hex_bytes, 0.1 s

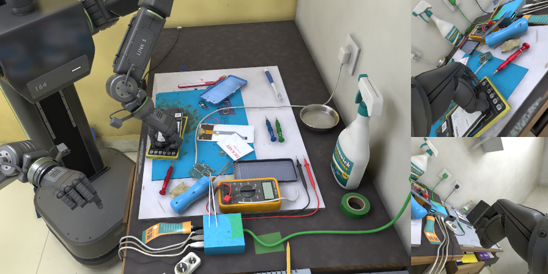R -249 590 424, 60 72 -36, 62 -70 -36, 0, tips 18 37 68, 15 40 104, 5 36 62, -8 34 55, -19 33 50. L -138 678 671, 0 100 0, -97 0 24, 12, tips 14 -22 91, 14 -57 92, 5 -36 63, -8 -34 56, -18 -33 50. Camera 707, -3 69 72, 100 5 0

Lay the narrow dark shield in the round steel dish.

800800800800800800FFF8008008008008008008008008008008008008008008007FF80081D800800800D9F800800800800800800800800800800800800800800800
